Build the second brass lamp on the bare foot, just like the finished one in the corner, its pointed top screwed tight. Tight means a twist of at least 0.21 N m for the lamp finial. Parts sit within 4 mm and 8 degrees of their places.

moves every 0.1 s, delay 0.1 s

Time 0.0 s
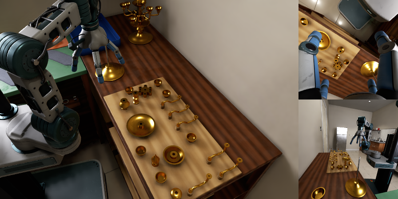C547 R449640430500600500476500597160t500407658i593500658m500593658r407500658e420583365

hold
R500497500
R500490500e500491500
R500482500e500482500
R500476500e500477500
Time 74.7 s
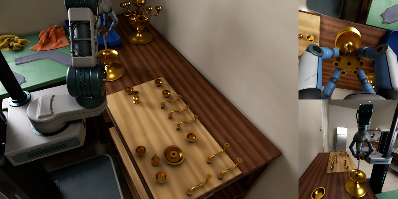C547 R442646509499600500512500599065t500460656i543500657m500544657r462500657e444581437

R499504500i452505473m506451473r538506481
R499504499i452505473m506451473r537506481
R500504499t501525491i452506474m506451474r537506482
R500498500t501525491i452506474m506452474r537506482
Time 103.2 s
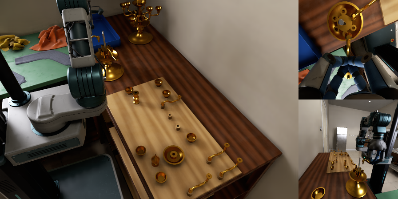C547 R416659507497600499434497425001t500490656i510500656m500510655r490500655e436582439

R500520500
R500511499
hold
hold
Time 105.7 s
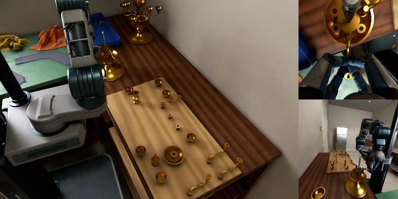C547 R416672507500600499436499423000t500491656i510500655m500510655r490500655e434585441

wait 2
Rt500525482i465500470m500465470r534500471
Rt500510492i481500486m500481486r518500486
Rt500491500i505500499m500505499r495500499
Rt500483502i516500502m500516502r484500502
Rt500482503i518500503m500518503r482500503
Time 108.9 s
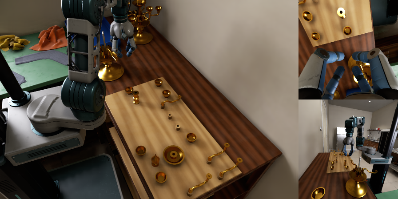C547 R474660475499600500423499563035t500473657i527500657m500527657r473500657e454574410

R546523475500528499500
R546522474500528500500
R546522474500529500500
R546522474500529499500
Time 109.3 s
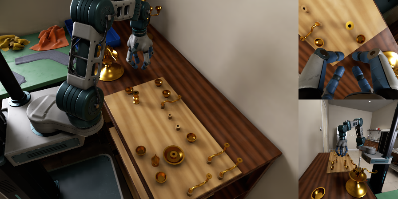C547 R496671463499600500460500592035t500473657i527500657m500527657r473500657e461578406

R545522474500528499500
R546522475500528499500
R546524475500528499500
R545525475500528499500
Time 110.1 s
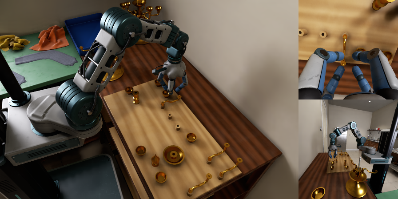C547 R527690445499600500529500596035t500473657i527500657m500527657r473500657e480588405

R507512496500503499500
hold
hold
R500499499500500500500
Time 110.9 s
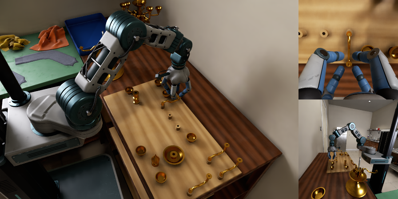C547 R529694444500600500532500595035t500473657i527500657m500527657r473500657e482590405

R500515500
R500520500
R499521500
R499519500
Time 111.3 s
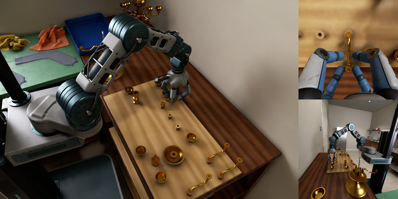C547 R529701444500600500532500595035t500473657i527500657m500527657r473500657e484594408

R500514500
R500509499
hold
R500501500
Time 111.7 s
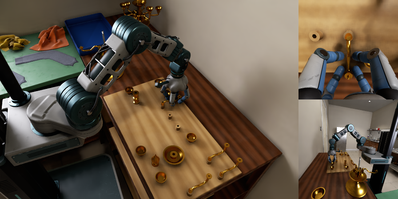C547 R529705444500600500532500595035t500473657i527500657m500527657r473500657e485596408

R500500500
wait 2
Rt500505500i495500500m500495500r505500500
hold
Rt500505500i495500500
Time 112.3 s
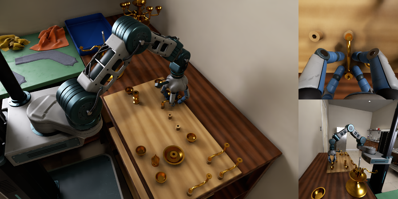C547 R529705444500600500532500595027t500478657i523500658m500523657r477500657e485596408

Rt500505500i495500500m500495500r505500500
Rt500505500i495500500m500495500r505500500
Rt500505500i495500500m500495500r505500500
Rt500505500i495500500m500495500r505500500
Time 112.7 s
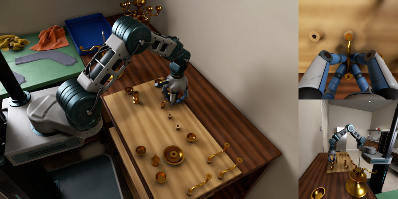C547 R529705444500600500532500595017t500483657i518500658m500519657r482500657e485596408

Rt500505500i497500500m500495500r505500500
Rt500500499i500500499m500495500r505500500
Rt500502499i497500498m500498499r501500499
Rt500512493i481500490m500483490r516500491
Rt500523487i466500478m500467477r531500478
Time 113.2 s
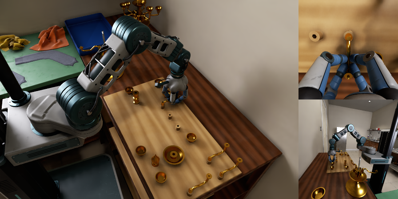C547 R529705444500600500532500595012t500485657i517500657m500516658r485500658e485595408

Rt500525483i463500472m500463471r536500472
Rt500521486i468500476m500468476r532500476
Rt500521486i467500475m500468475r532500475
Rt500522485i467500474m500467474r533500474
R500499500i466500473m500466473r534500473
R500494500t500523484i465500472m500466472r534500472
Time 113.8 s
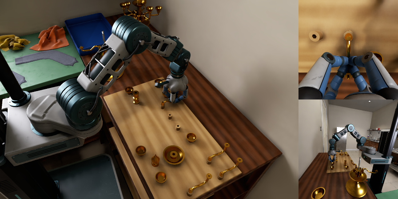C547 R529705444500600500532500595002t500490655i511500655m500511655r490500655e485595408

R498488502i464500471m500465471r535500471e495495497
R495481506500499500500t500524483i464500470m500464470r536500470e491493496
R488478514500497500500t500525482i463500469m500464469r536500469
R476478526500495500500i463500468m500463468r537500468
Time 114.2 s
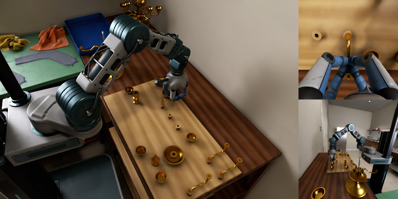C547 R528700445500600500531500595001t500490655i510500655m500510655r490500655e482593408

R470479534500493500500
R467481537500491500500
R466481538501491500500
R465481538501491500500
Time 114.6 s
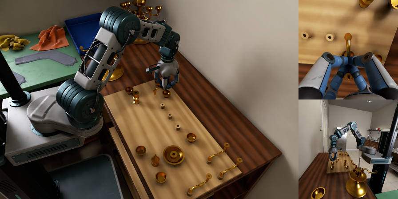C547 R513690462501600501519499598001t500490655i510500655m500510655r490500655e474588414

R465481538500491500500
R465482538500491500500
R465482538500491500500
R465482538500491500500
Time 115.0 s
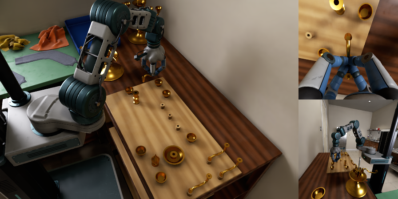C547 R500683476501600501507499600001t500490655i510500655m500510655r490500655e466585421

R465481538501492500500
R466481538501492500500e487502519
R466482537500491500500
R465482538500491500500
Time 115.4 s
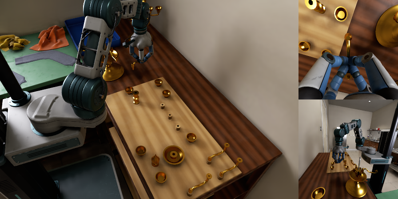C547 R486675492501600502495498600001t500490655i510500655m500510655r490500655e460585429

R465482539500491500500
R466482538500491500500
R466482537501491500500
R465483538501491500500
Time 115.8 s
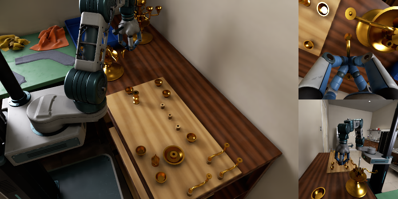C547 R469667511501600502480498598001t500490655i510500655m500510655r490500655e454586440

R465484538501491500500
R466487538500492499500
R469492534500493499500
R474500527500495500500
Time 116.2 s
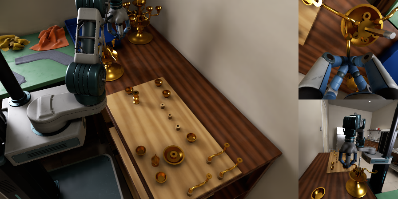C547 R456661525502600502469498595001t500490655i510500655m500510655r490500655e447589453

R484507517501497500500
R493510508
R498508502
Re501504500
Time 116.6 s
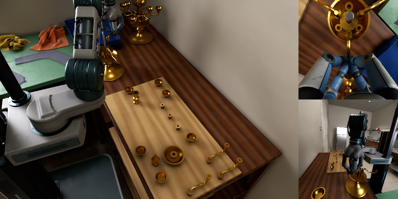C547 R450664531502600503466498594001t500490655i510500655m500510655r490500655e444591458

hold
hold
hold
hold
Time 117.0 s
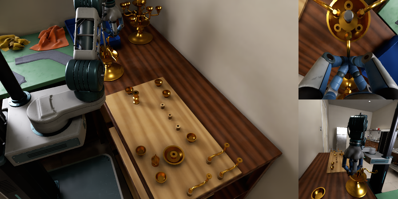C547 R450665531502600503466498594001t500490655i510500655m500510655r490500655e445592457

R500502499
R500504499500500501500
R500505500
R501505500500500501500
R500505500
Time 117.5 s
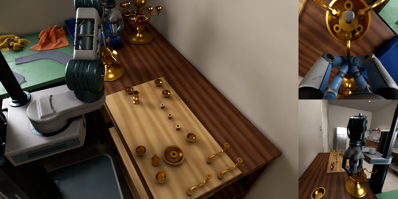C547 R450667531501600503466497594001t500490655i510500655m500510655r490500655e445593457

R500505499
R500505499
R500505500
R499505500
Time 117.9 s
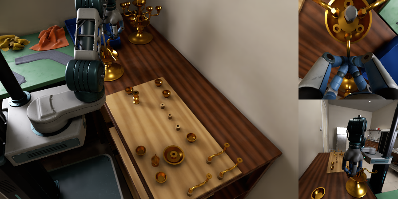C547 R451669531500600503466497594001t500490655i510500655m500510655r490500655e446593458

R499505500
R500505500
R500505500
R500505500
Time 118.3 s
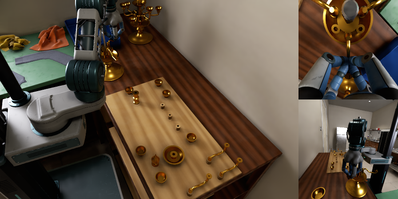C547 R450672531500600503466497594001t500490655i510500655m500510655r490500655e446594458

R500504500
R500503500
hold
R500500500
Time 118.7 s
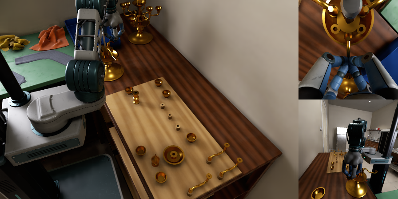C547 R450673531500600503466497594001t500490655i510500655m500510655r490500655e446594458

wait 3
R500500500
hold
Rr536500468
R500500500500500500500t500517488i472500478m500472478r528500478
Rt500500497i494500494m500494494r506500494
Rt500486502i513500502m500513502r487500502
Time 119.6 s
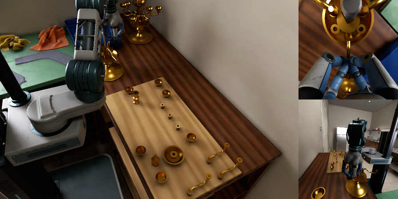C547 R450672531500600503466498594002t500490654i510500654m500511655r490500655e446594458

Rt500483503i517500503m500517503r483500503
Rt500483504i518500504m500518504r482500504
Rt500493502i509500502m500509502r491500502
Rt500499500m500502500
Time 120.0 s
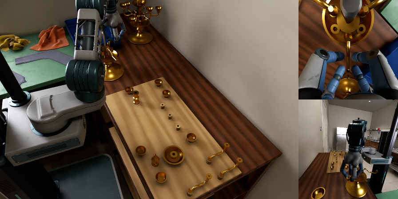C547 R450672531500600503466497594037t500472658i527500657m500528658r473500658e446594458

Ri499500500r501500500
hold
Rt500501500
R500496499
R500490499
R500480500
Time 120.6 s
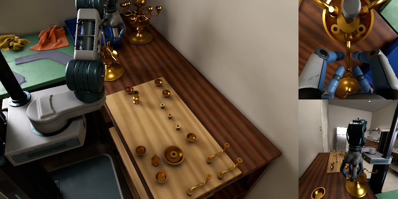C547 R450671531500600503466497594034t500474657i526500657m500527657r474500658e446594458

R501472499
R507467491500501500500
R514467480
R523480467500503500500
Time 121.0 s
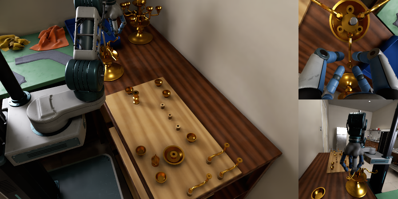C547 R453658527500600503467497594034t500474657i526500657m500527657r474500658e447588453

R529496458499504500500
R533504454499505500500
R533506454499505501500
R532506454499505501500
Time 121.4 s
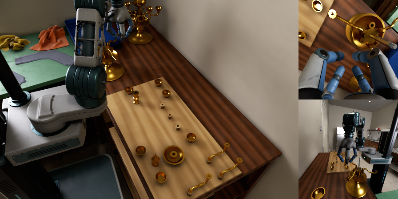C547 R466658508500600503473497596034t500474657i526500657m500527657r474500658e453582436

R533506454499505500500
R533505454499505500500
R532505454500505500500
R533505454500505500500e509496464
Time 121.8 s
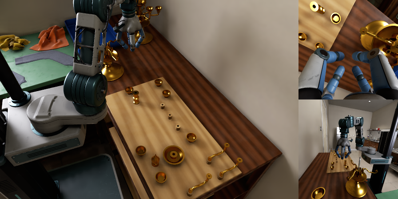C547 R480660489500600503480497598034t500474657i526500657m500527657r474500658e457578421

R533505454499506501500
R533506453499506501500
R532506454499505500500
R532505454499505500500
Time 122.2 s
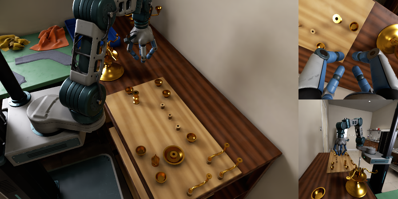C547 R494663469500600502488498599034t500474657i526500657m500527657r474500658e460576407

R533505454499505500500
R533506454500505500500
R533506454500506500500
R532505454499506500500
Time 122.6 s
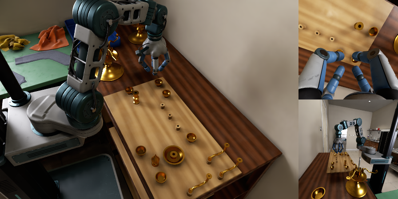C547 R508665449500600502496498600034t500474657i526500657m500527657r474500658e463575397

R533506455499505500500
R533506454499505500500
R533506454500505500500
R532505454500505499500
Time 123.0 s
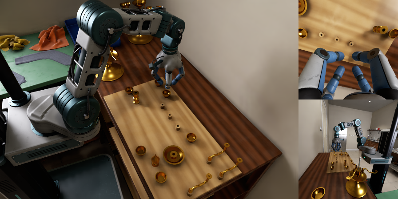C547 R522668430499600501503499600034t500474657i526500657m500527657r474500658e468576389

R532505454499505499500e512508481
R532506454499506500500
R533506454500506500500
R533506455500505499500
